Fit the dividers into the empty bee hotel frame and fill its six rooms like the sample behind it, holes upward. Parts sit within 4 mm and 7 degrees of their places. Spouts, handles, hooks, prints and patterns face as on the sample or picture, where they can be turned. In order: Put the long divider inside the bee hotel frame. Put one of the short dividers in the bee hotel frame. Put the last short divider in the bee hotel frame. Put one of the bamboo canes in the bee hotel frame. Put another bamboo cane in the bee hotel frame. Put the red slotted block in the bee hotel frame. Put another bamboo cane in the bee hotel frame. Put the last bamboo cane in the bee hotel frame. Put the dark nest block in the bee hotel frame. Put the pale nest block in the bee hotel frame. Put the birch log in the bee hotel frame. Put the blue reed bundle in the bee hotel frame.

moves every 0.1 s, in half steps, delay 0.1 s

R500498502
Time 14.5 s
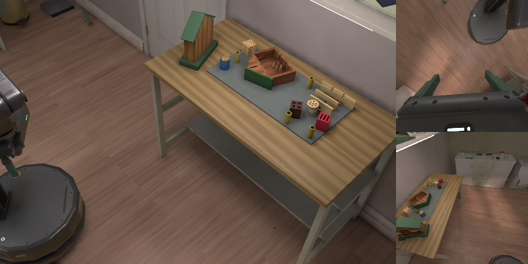C549 R353775460500600500487500599110e305675529

R500504502
R498518502e500518500
R498534502e498536500
R498540502e498544502
R500534502e498540502
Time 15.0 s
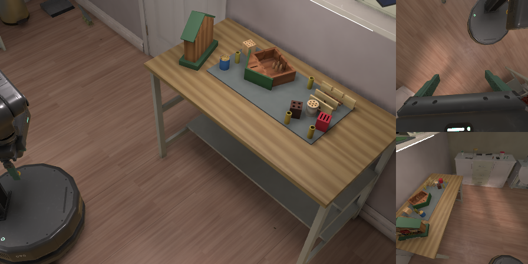C549 R353780460500600500488500599110e306679529

R500522502e498526502
hold
hold
hold
hold
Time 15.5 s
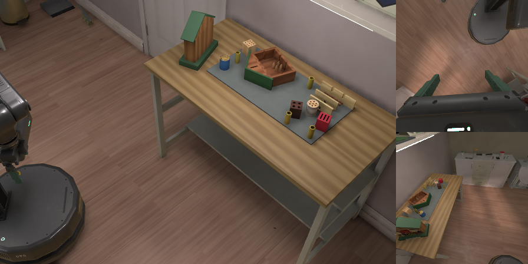C549 R353784460500600500488500599110e305685529

hold
B501500500
B504498502
B508495504
B513492506
B518490508
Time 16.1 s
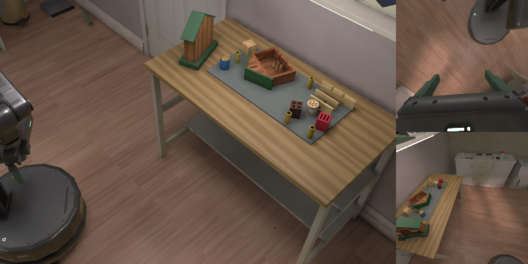C549 R356784460500600500487500599110e307685528

B522487510
B526485512
R500500502 B531483513
B535481515
B539478517
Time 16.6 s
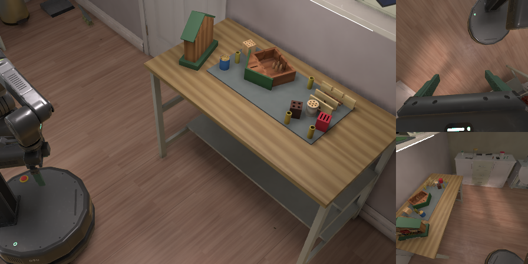C549 R374784458500600500483500598110e321685524

B542476519
B546474521
B549473522
B552472523
B555470524
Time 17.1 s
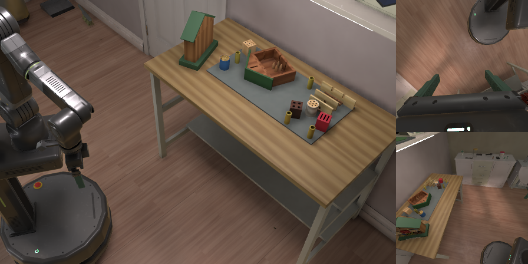C549 R407784456500600500475500597110e348685519

B557468526
B559467527
B561467527
B563466528
B564465529
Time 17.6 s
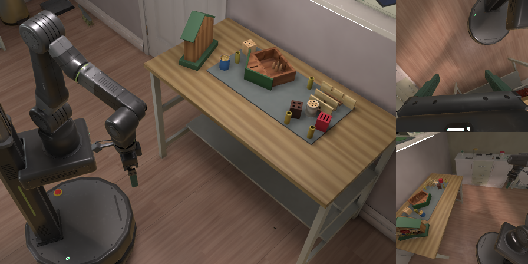C549 R449784457500600500466500594110e384685514

B565464529
B566464529
B566464529
B566464529
B565464529
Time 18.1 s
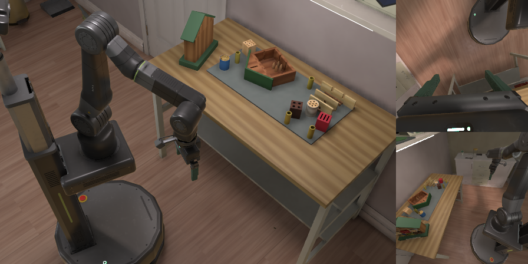C549 R501784465500600500455500589110e433685513

B564465529
B563466528
B562466527
B560467527
B558468526
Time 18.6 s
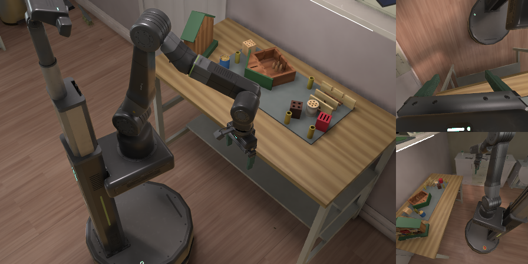C549 R541784475500600500446500584110e465685517

B555470525
B553471523
B550473522
B546474521
B543476519
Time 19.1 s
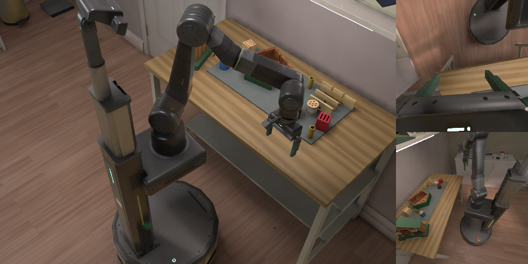C549 R580784490500600500438500579110e504685524

B539478517
B536480516
B531482515
B527484512
B523487510
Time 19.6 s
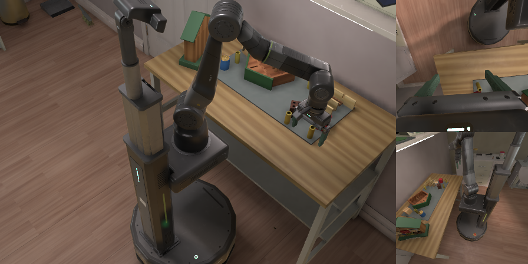C549 R601784499500600500434500575110e522685529

B519490508
B514492506
B509495504
B504497502
hold
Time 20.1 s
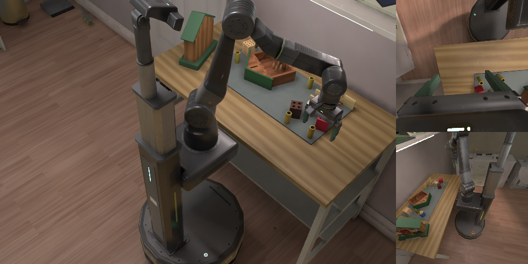C549 R611784504500600500432500574110e532685533

hold
hold
hold
E503503
E518521
E542550
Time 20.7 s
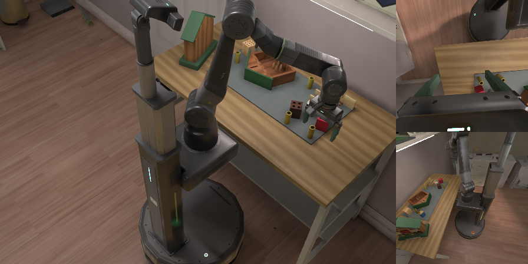C549 R610784504500600500432500574110e532685532

E564577
E574588
E564577
hold
hold
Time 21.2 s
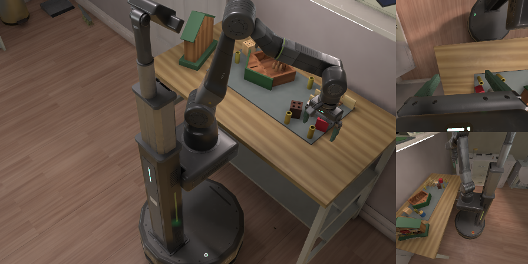C549 R610784504500600500432500574110e532685532

hold
hold
hold
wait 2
R501498519500502500460
R504498541500504500460
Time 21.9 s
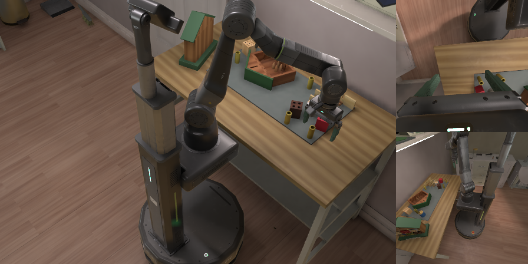C549 R610784504500600500432500574110e532685532

R509496565500506500460
R511496582500510500460
R514496593500512500460
R513496598500514500466
R514496600500514500500
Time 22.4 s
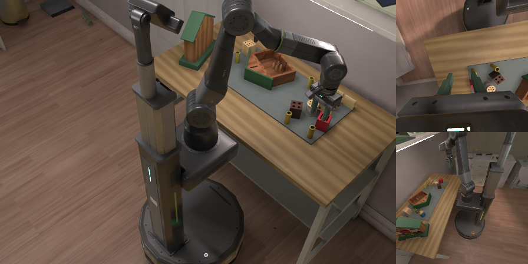C549 R614783527500600500440500580030e532684539

R515496602502514499500
R516496599502514499500
R514496597502514499500
R512496587500512500500
R510496574500510500500
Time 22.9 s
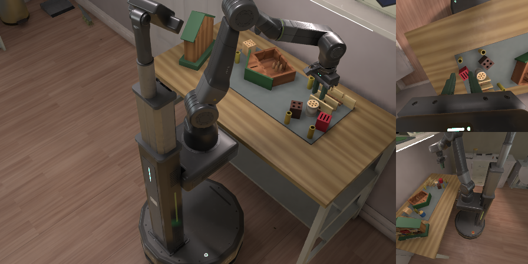C549 R618783551500600500450500587030e534685545

R507498551
R506498533502502499500
R501498516
R500498510
hold
